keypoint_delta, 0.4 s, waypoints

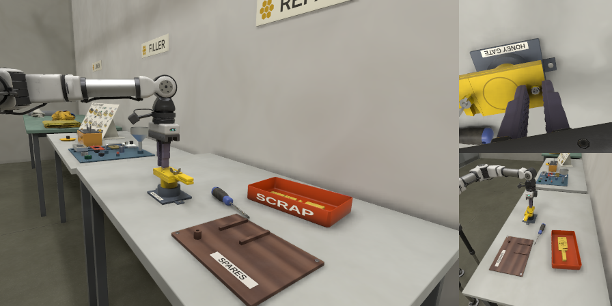R -194 191 786, -2 100 0, -65 -1 76, 17. Base. Camera 285, 1 19 98, 100 -4 0

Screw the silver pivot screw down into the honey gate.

R500500500513500527487500471 B500500500
